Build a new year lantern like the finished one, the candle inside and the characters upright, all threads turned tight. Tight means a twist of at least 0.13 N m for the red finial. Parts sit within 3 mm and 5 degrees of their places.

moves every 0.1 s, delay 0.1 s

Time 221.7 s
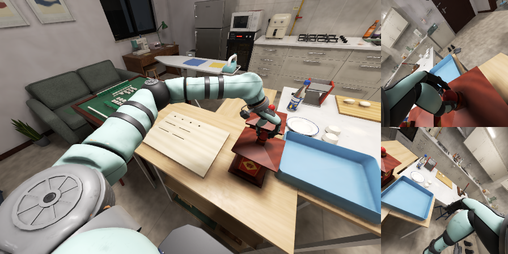C544 R612545253500600500584501555081t513490603i518589604m503590605e616523172 L565591332500600500405500531020t516478604i522445605m504446605e470546336 E533538

L499499499500506500500
L498498500500498500500
hold
hold
L499499499
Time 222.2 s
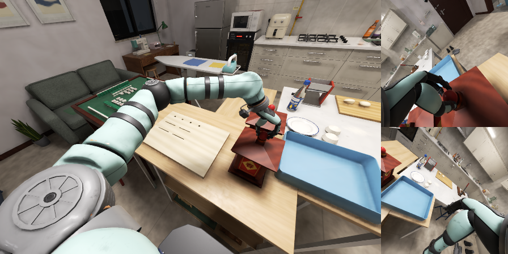C544 R612545253500600500584501555081t513490603i518589604m503590605e616523172 L564591332500600500405500532020t515478605i524446605m504446605e470547336 E533538

hold
Lt499476492i494515495m500507497
Lt500496499i499502499m500501499
Lt500501500i501499500m500499500
Lt500501500i502499500m500499500
Lt500501500i501499500m500498500
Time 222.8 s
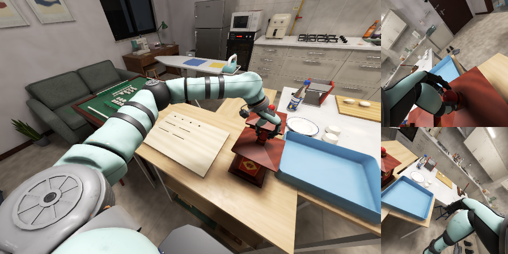C544 R612545253500600500584501555081t513490603i518589604m503590605e617523173 L565591332500600500406500533024t516481605i524444605m504445605e471547336 E533538

Lt500502500i501498500m500498500
Lt499505500i498493500m500493500
Lt498504500i496494500m500493500
Lt498502500i496496500m499494500
Lt498500500i495499500m499499500
